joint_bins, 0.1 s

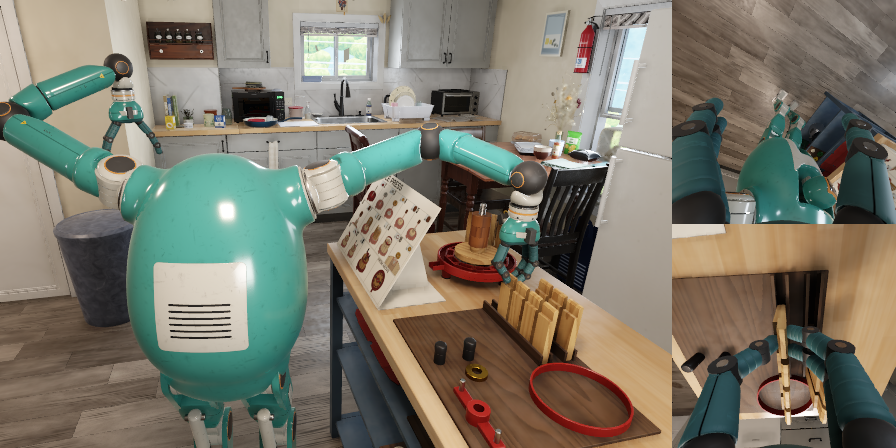R joints 102 79 104 99 77 83 104, -63 -670 135, 0 -1 -100, 20 -98 1, 5, tips 0 -13 145, 12 9 147, -12 10 146. L joints 124 99 -73 115 -55 110 0, 323 323 338, 0 0 -100, 64 -77 0, 126, tips 0 75 145, 12 -74 147, -12 -74 147. Torso joints 466. Base. Camera -942 -246 605, 93 -2 -36, -2 -100 1

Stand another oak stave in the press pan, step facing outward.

128 128 125 128 128 130 128 0 128 129 127 128 127 127 128 127 127 128 128 128 128 128 128 128 255 128 128 128 128 128 128 128 128 128 128 128 128 128
